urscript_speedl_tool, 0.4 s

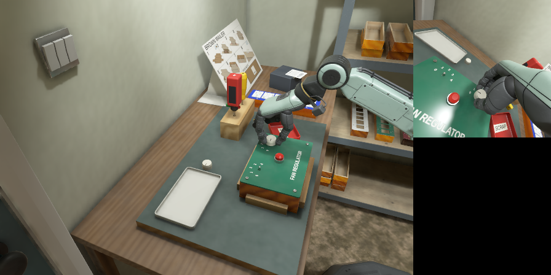R 167 530 691, -4 100 2, -91 -4 40, 22, tips 20 33 148, 31 73 150, 8 74 149, -14 52 67. Base. Camera 649, -3 60 80, 100 6 0

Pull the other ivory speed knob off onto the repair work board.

speedl(in_tool([0.001, 0.129, -0.038, 0.07, 0.01, 0.00]), a=5)
rq_move(239)
set_thumb([-0.002, -0.020, 0.009])
set_index([0.002, 0.013, 0.006])
set_middle([-0.001, 0.011, 0.007])
set_ring([0.000, 0.000, 0.000])
set_base([0.000, 0.000, 0.000])
